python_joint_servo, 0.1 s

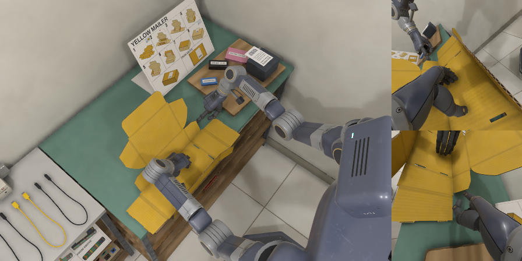R joints 21 56 -12 31 38 -80 -79, 619 -296 804, -7 -12 -99, 48 86 -14, 0, tips 39 83 86, 26 143 97, 5 40 64, -10 38 59, -21 38 54. L joints -10 42 2 49 35 -83 -87, 561 18 797, 9 -1 -100, 3 100 -1, 72, tips 14 -2 124, 20 -88 125, 4 -89 125, -13 -90 122, -27 -91 108. Torso joints 590. Base. Camera 148 424 2039, 33 -41 -85, -78 -63 0
right.servo_j([0.371, 0.972, -0.207, 0.545, 0.666, -1.397, -1.384])
right.gripper.move(0.000)
right.move_thumb(0.039, 0.083, 0.086)
right.move_index(0.026, 0.143, 0.097)
right.move_middle(0.005, 0.040, 0.064)
right.move_ring(-0.010, 0.038, 0.059)
right.move_little(-0.021, 0.038, 0.054)
left.servo_j([-0.176, 0.740, 0.043, 0.859, 0.616, -1.455, -1.517])
left.gripper.move(0.072)
left.move_thumb(0.014, -0.002, 0.124)
left.move_index(0.020, -0.088, 0.125)
left.move_middle(0.004, -0.089, 0.125)
left.move_ring(-0.013, -0.090, 0.122)
left.move_little(-0.027, -0.091, 0.108)
torso.move(0.590)
base.move(0.000, 0.000, 0.000)

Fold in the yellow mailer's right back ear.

right.servo_j([0.357, 0.915, -0.219, 0.654, 0.650, -1.426, -1.331])
right.move_index(0.027, 0.146, 0.094)
right.move_little(-0.021, 0.038, 0.055)
left.servo_j([-0.177, 0.733, 0.040, 0.831, 0.609, -1.438, -1.530])
left.gripper.move(0.068)
left.move_thumb(0.015, -0.006, 0.125)
left.move_index(0.021, -0.088, 0.125)
left.move_ring(-0.013, -0.091, 0.122)
left.move_little(-0.027, -0.092, 0.109)
torso.move(0.589)
